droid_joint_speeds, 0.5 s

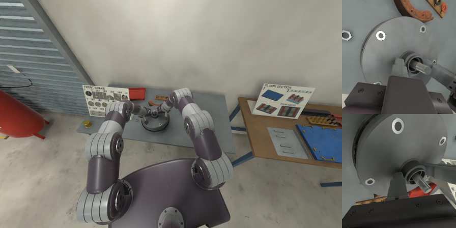R joints -5 65 19 64 62 22 -55, 612 -67 125, 31 36 -88, -13 93 34, 0. L joints -11 64 22 59 57 19 -43, 614 17 126, 32 -35 -88, -10 -94 33, 0. Torso joints 921. Base. Camera 19 -19 928, 57 -15 -81, -25 -97 0

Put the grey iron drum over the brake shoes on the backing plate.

[0.04, 0.07, -0.01, -0.05, -0.02, 0.02, -0.01, 1.00, 0.05, 0.08, -0.03, -0.06, -0.03, 0.03, -0.01, 1.00, -0.001, 0.000, 0.000, 0.000]
